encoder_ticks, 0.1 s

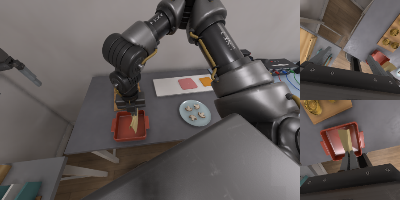R joints 116 10 -104 129 -66 14 49, 373 -74 162, 0 0 -100, -36 -93 0, 3. L joints 137 24 -131 88 -74 42 145, 552 277 322, 0 0 -100, 0 -100 0, 110. Torso joints 762. Base. Head -26 52. Camera 118 -33 572, 56 -27 -78, -44 -90 0
3369,2161,863,3514,1292,2212,2611,3,3607,2321,562,3055,1203,2530,3697,110,762,0,0,2048,1751,2635

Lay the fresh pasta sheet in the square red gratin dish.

3350,2157,852,3512,1292,2190,2610,0,3606,2320,561,3053,1203,2531,3696,110,762,0,0,2048,1751,2635
